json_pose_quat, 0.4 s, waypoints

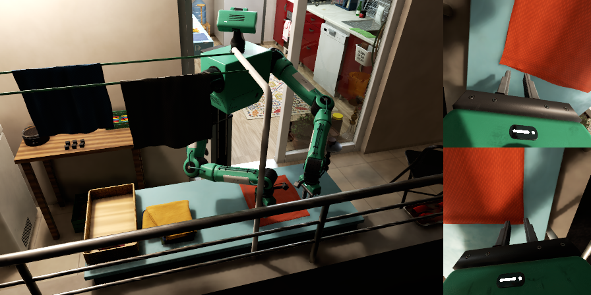R 574 -283 871, 0 0 -100, 96 -27 0, 29. L 644 -55 866, -1 1 -100, -96 27 1, 28. Base. Camera 1280 -1139 2013, -62 53 -58, 64 77 1
{"right": {"position": [0.574, -0.283, 0.871], "rotation": [0.000, -0.796, -0.605, 0.001], "gripper": 0.029}, "left": {"position": [0.644, -0.055, 0.866], "rotation": [0.000, 0.602, -0.798, -0.007], "gripper": 0.028}, "base": [0.000, 0.000, 0.000]}

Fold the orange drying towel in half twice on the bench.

{"right": {"position": [0.564, -0.303, 0.863], "rotation": [0.001, -0.843, -0.537, 0.002]}, "left": {"position": [0.674, -0.072, 0.857], "rotation": [-0.001, 0.536, -0.844, -0.006]}}
